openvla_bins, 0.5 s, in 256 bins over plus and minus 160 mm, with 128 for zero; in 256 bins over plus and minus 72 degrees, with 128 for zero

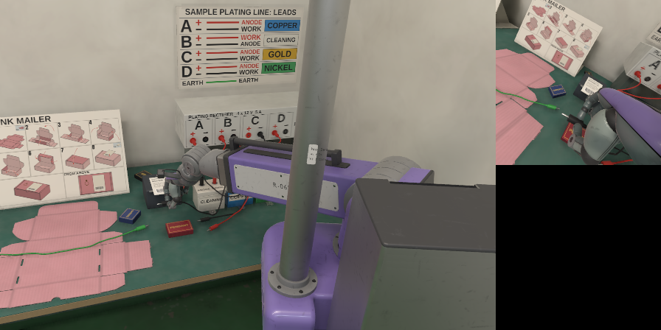R -231 120 1234, -25 90 35, -37 -43 83, 0, tips 18 37 104, 20 58 103, 7 32 69, -8 29 64, -17 31 56. Base. Camera 819, 5 -88 -47

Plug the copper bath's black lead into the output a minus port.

130 127 128 128 128 128 0 128 128 128 128 128 128 128 128 128 128 128 128 128 128 128 129 135 128
